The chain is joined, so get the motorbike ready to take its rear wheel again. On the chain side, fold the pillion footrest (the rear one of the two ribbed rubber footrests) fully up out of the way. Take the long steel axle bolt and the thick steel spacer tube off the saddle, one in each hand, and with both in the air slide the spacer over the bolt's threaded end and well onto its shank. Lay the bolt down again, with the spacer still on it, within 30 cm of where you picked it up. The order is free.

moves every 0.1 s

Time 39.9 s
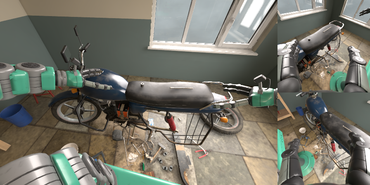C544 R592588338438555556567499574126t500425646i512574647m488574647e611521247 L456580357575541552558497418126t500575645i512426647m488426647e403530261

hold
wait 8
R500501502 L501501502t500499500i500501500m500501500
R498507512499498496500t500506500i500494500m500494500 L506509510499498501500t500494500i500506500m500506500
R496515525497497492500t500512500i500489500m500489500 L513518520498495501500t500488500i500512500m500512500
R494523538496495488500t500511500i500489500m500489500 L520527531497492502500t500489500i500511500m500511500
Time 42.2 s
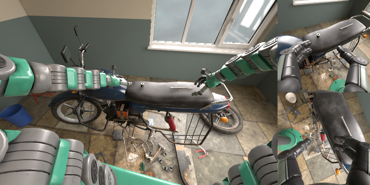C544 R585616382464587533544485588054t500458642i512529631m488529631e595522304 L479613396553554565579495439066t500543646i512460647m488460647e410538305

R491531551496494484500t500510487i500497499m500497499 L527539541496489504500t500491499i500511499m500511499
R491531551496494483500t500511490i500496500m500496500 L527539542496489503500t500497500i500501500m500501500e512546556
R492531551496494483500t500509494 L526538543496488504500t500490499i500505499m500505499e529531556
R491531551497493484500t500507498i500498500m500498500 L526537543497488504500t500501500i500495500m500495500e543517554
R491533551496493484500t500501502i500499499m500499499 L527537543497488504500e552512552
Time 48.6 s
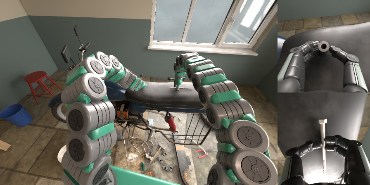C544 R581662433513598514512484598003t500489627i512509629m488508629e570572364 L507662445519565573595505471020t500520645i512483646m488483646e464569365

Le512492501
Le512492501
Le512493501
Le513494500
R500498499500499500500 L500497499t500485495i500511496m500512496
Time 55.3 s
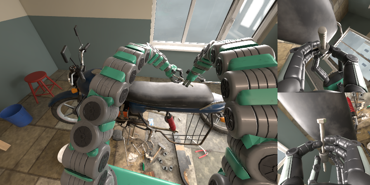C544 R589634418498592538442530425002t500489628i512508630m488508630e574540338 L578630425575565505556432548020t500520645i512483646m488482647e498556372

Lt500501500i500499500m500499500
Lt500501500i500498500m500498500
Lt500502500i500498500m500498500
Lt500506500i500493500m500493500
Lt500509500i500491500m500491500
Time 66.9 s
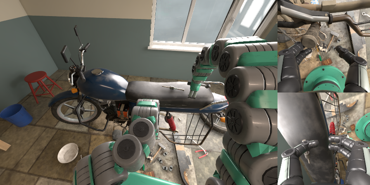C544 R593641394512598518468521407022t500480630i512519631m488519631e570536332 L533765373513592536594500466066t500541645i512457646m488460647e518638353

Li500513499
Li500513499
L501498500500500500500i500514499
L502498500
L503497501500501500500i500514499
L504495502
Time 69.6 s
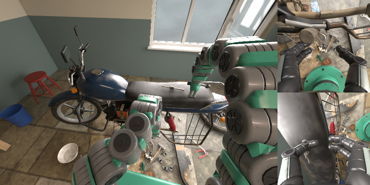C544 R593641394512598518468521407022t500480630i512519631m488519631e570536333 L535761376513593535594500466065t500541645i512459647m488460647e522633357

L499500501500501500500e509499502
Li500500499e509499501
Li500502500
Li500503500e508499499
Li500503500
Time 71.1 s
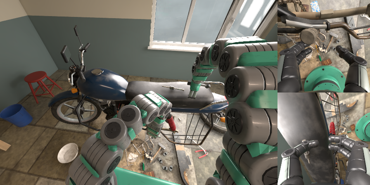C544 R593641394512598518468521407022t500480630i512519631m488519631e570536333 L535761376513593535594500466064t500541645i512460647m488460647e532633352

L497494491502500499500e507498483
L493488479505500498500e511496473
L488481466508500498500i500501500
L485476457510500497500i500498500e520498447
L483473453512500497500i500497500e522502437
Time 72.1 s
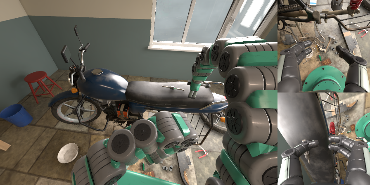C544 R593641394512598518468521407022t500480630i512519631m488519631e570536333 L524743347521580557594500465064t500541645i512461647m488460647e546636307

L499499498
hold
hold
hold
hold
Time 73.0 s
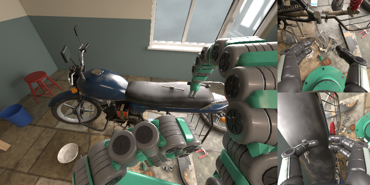C544 R593641394512598518468521407022t500480630i512519631m488519631e570536332 L524742347520579558594501466064t500541645i512461647m488460647e547636304

done
